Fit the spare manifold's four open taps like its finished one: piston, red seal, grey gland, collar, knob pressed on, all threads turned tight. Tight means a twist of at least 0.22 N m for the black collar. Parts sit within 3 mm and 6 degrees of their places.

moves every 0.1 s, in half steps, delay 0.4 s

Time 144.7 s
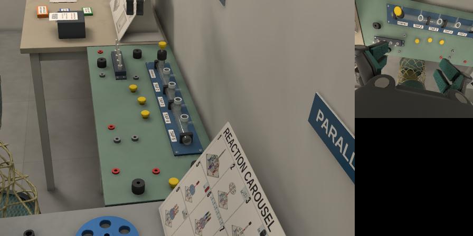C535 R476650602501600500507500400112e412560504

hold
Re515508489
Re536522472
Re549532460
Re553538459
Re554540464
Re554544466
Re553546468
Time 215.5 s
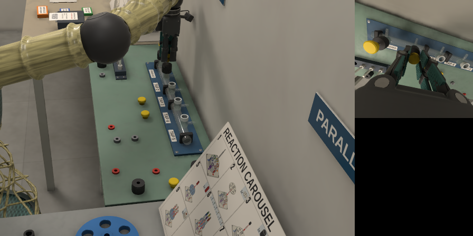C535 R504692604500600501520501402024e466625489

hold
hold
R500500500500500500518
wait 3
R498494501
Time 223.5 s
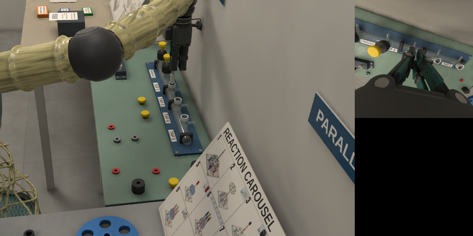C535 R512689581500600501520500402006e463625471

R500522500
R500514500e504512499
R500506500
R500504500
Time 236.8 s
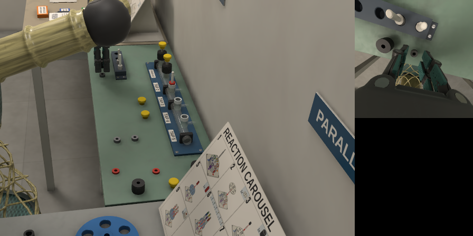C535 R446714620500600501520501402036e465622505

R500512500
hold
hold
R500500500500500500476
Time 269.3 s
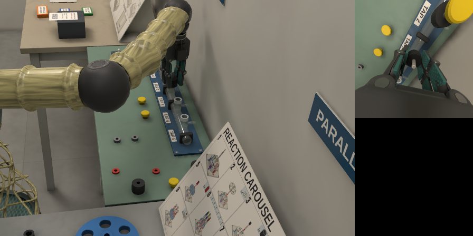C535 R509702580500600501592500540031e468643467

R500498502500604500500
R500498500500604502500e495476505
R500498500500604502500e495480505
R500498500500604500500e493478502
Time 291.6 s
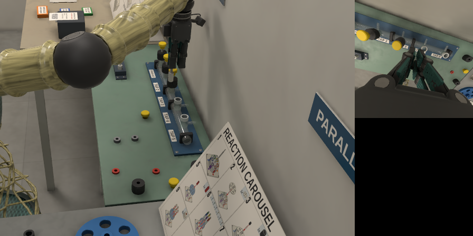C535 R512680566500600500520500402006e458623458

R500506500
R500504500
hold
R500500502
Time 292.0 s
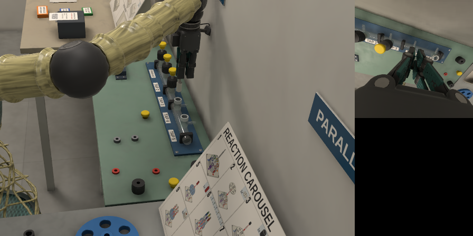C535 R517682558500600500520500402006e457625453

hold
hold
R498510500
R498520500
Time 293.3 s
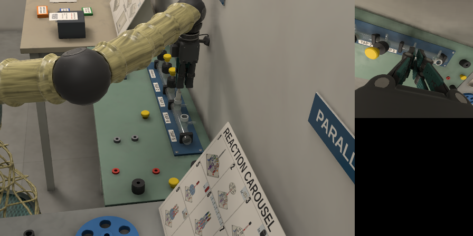C535 R517692558500600500520500402006e459629453

hold
R500500502
hold
hold
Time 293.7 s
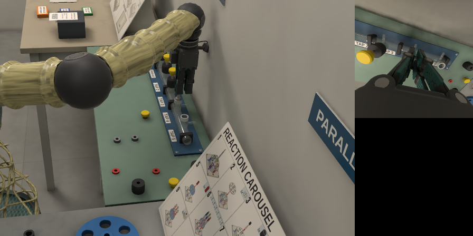C535 R517697558500600500520500402006e459631453

R500500500500500500530
hold
hold
hold
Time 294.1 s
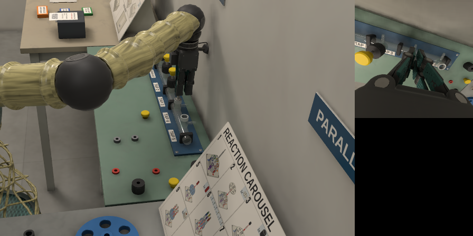C535 R517697558500600500520500402006e460632453

R498498501
R498488501
R500472500
R497450497e492480498
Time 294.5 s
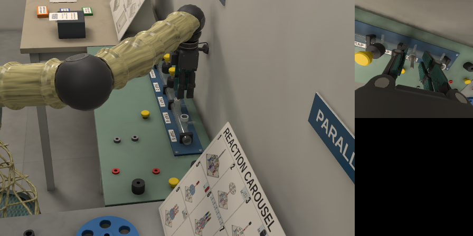C535 R518698558500600500520500402036e460632453

R492436490e488476491
R479444470e479478470
R465460448e468482447
R454484429e460496426
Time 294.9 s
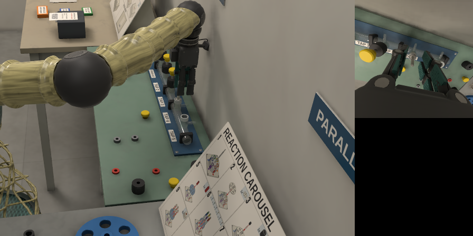C535 R517693558500600500520500402036e459630453

R445502421e457508415
R444518418
R444526418
R443532420e450524418
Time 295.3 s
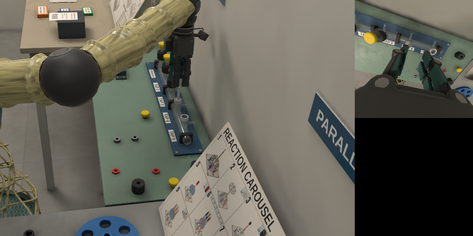C535 R512683550501600500520500402036e454626446

R445536421e450532420
R447540421e447532423
R447542423e444532427
R449544424e443534430
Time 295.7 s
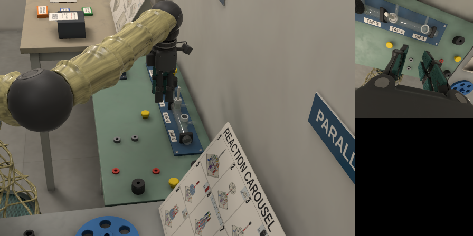C535 R499687532501600500520500402036e444628427

R448544426e439534431
R448548426e436536435
R450550428e435540439
R454548435e439542446
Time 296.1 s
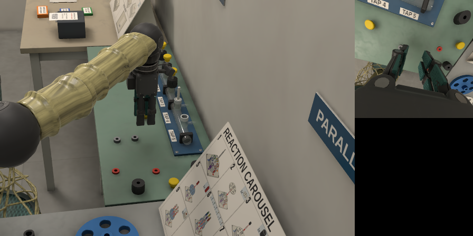C535 R488696514501600500520500402036e432635410

R460544443e444538453
R473536460e462530470
R484524480e479514485
R496514493e493508494
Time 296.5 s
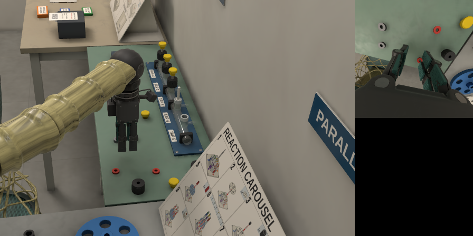C535 R478705500501600500520500402036e418643395

R498506500e499504498
hold
hold
hold
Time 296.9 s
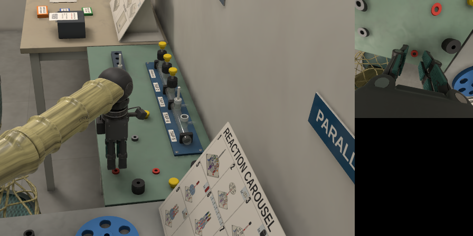C535 R472714490501600500520500402036e409649388

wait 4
R502510500
R502522499
R500528498
R500528500
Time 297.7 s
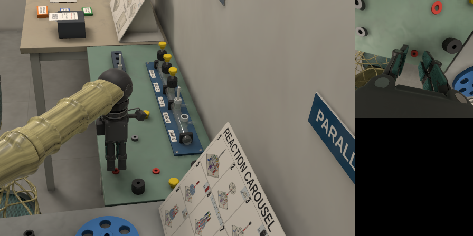C535 R472714490500600500520500402036e409650388

R500520502
R500512502
hold
hold
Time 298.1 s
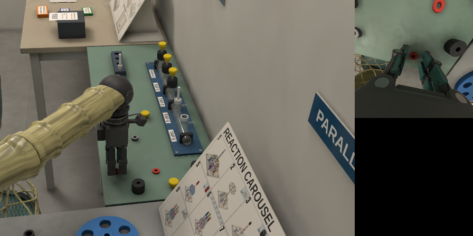C535 R472719490500600500520500402036e409651388

R500498500500500500475
hold
R500500502
hold
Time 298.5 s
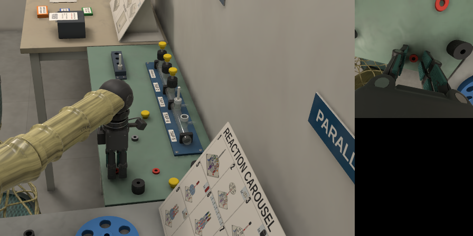C535 R472722490500600500520500402036e409652388

hold
hold
R500490500
R501474504
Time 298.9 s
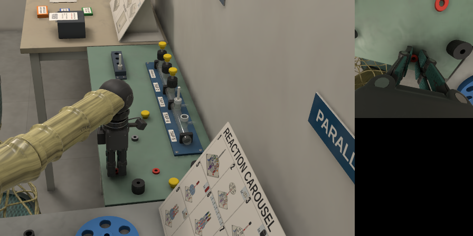C535 R472721490500600500520500402018e409652388

R511456521
R525446541e540472530
R537444559e555468542
R543448570e565460555
R545452577e567460562
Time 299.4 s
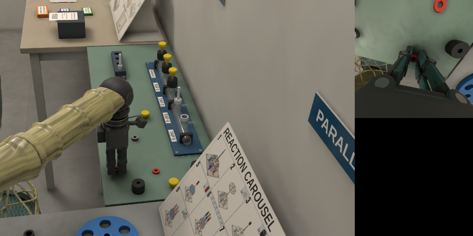C535 R472719490500600500520500402018e409651388

R546456579e565464563
R549460578e562466567
R549462578e559468568
R548466580e557470572
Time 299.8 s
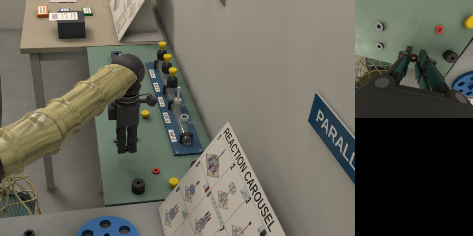C535 R479707502500600500520500402018e421643397

R550468582e556474575
R550468582e553478577
R550470582e549478578
R550472580e546480579
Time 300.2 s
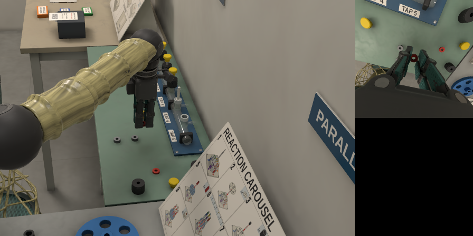C535 R490698519500600500520500402018e435635412

R550474580e542482580
R547480577e539488577
R541486568e532492570
R529494548e521496548
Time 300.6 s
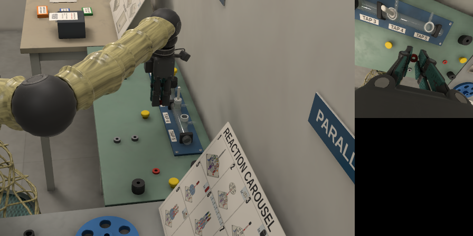C535 R501691537500600500520500402018e447630430

R518502529e514502528
R508506510
R502506500
R498506500
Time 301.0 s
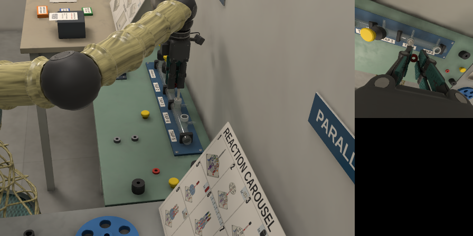C535 R511687554500600500520500402018e455627447

R500504500
hold
hold
hold
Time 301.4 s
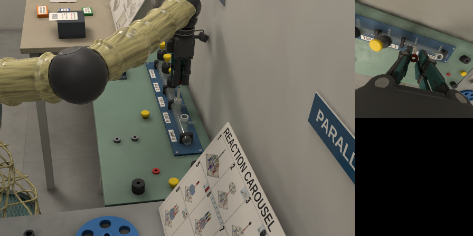C535 R514688558500600500520500402018e457627451

R500504500
R502510500
R502512500
R500510500
R498508500
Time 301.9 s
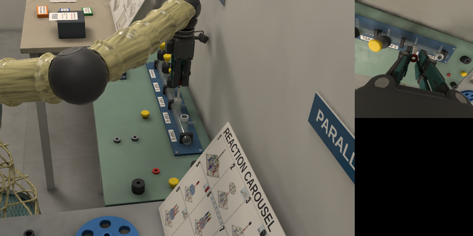C535 R514688558500600500520500402018e457627451

R500506500
R500502502
hold
hold
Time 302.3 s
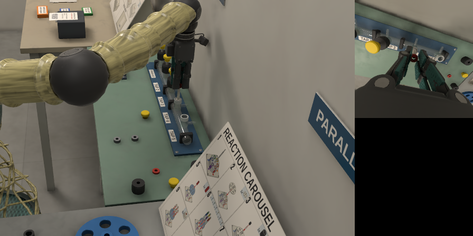C535 R514690558500600500520500402018e458628451

hold
R500510500
R500522500
R500532500e507522498
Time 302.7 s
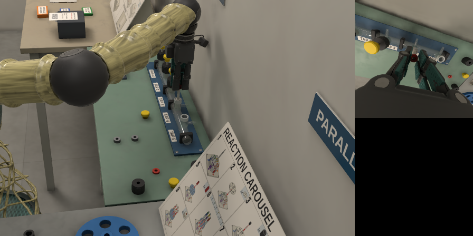C535 R514691558500600500520500402018e458628451

R500536500
R500534500
R500526502
R498516501
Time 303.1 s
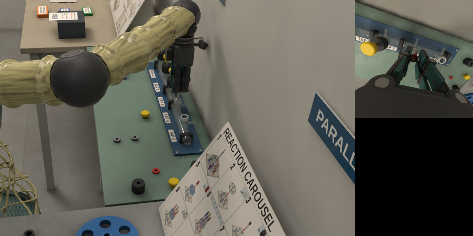C535 R514694558500600500520500402018e458629451

R500508500
hold
hold
R500500500500500500518
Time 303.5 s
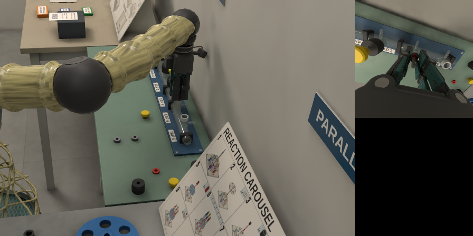C535 R514701558500600500520500402018e459633451

hold
hold
hold
R498496501
